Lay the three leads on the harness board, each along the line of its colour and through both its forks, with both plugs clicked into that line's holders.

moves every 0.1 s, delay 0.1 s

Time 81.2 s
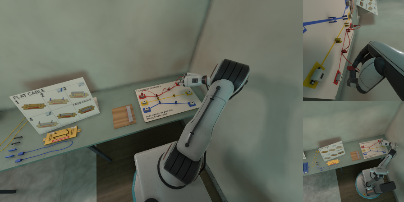C552 R571669438483563575402491485002t525549654i526581657m509564588r486562579l469559572e568565330

R496502537509497496500
R497502531505497497500
R497503524503498498500
R498506513501499500500
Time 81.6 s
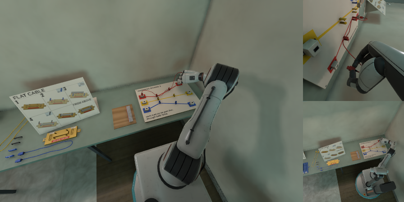C552 R570669454483553583402501479002t525549654i526581657m509564588r486562579l469559572e569574337

R498509505498500501500
R499507501498500501500
Rt503521490i504479487
Rt503517492i504483490m500501498r499501498l500501498
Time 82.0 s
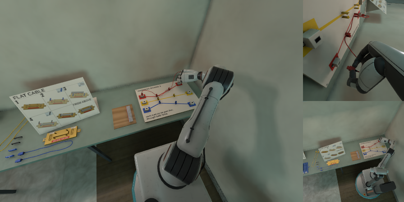C552 R569672458482554582402500478002t525549654i526581657m509564588r486562579l469559572e569579340

Rt502512495i502487493
Rt502510496i499488493l500501499
Rm500500501r500500501l501500501
R498504499502500503500
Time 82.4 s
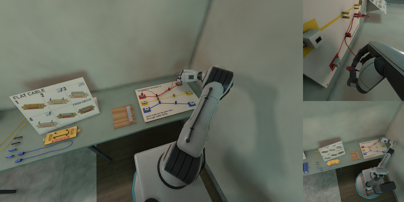C552 R570672458482554582402500478002t525549654i526581657m509565587r485562577l468560570e569579340

R496509498505500507500
R495512498506500509500t503514494i503487492m500499501r500499500l501499501
R495512498506500508500t503517493i503484491
R497512498505500505500t503513494i503487492
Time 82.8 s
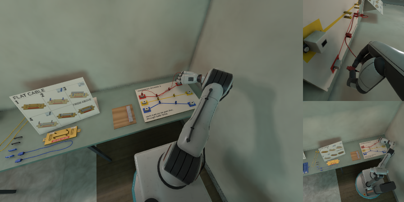C552 R567675458477546586403492478002t525549654i526581657m509564588r485561579l468560572e571584341

R499511499t502511496i502489494
R500507499t502511495
hold
hold
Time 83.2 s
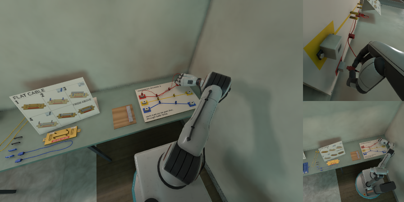C552 R567678458475542587403489478002t526549654i526580657m509564588r486561579l469559572e572587342

hold
R498503500499497488500
R496505500498496478500
R497503500499497484500t502514494i503486492
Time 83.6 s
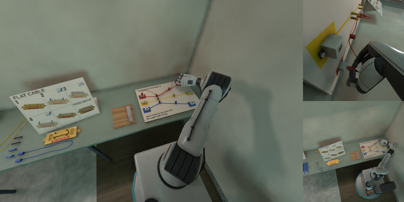C552 R567679457477544586403496476002t526549654i526580657m509564588r486561579l469559572e571585342

R498503498499499494500t502517493i503484491
R500504499t503519491i504482489
R500504499t502515493i503485491m500500499r500501499l500501500
R500505499t502513495i502488493
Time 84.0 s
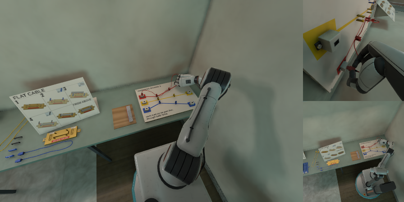C552 R566681458481548586404510473002t526549654i526580656m509564588r486561579l468559572e568581342

R499506499t502515494i503485492
R499506499t503518492i504483490m500500501l501500500
R499506499t504520490i504481488
Rt504522489i503478486r500499500
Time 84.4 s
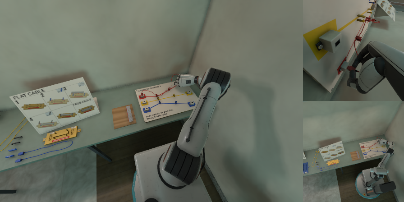C552 R568684456481548585404510473002t525549654i528581657m509564588r486562579l468560571e570584340

Rt505523488i499475483
Ri504475484
Rt507525488i505476484
R499504501500500501500
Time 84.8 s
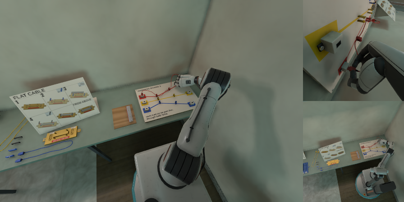C552 R568685456481549585404510473002t523549654i526581657m509564589r486561579l468560571e570584340

R500504501499497503500
R501504500498496506500
R501505501499502506500
R500506501499507505500
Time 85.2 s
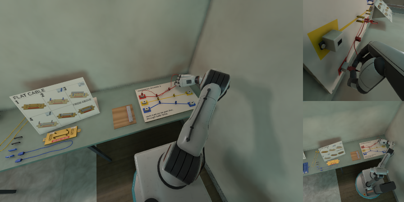C552 R568685456476549584405504470002t524550654i527581657m509564589r486561579l468560571e572588341

R500506500499502503500
R501507500500496501500
hold
R500508500500501501500
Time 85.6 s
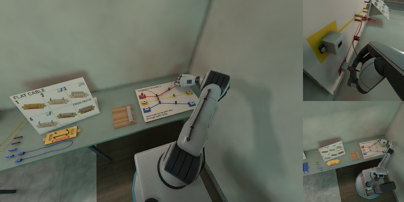C552 R568685456476549584404502472001t524550654i527581657m509564589r486561579l468560571e572589342

hold
hold
hold
R499508499
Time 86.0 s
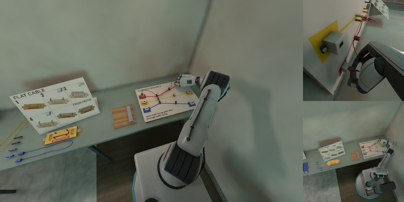C552 R568685456477549584404501473002t524550654i527581657m509564589r486561579l468560571e572589342

R499510499499500502500
R500511499t508524488
R500513499500500502500t504524487
R500514498
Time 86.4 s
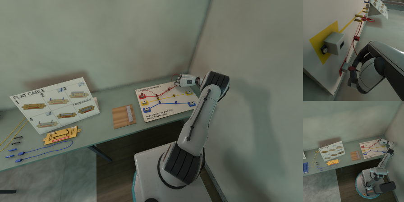C552 R568685456476549584404499473001t523550654i527581657m509564589r486561579l468560571e573590342

R500515498499500501500
hold
R500511499
hold
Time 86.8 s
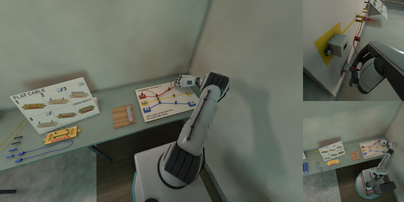C552 R568686456476549584404498473000t519551652i526582657m509564589r486561579l468560571e573591342

R500511499
hold
R500512499500500502500
R500513499499500503500
R500514499499500503500
R500515498499500503500
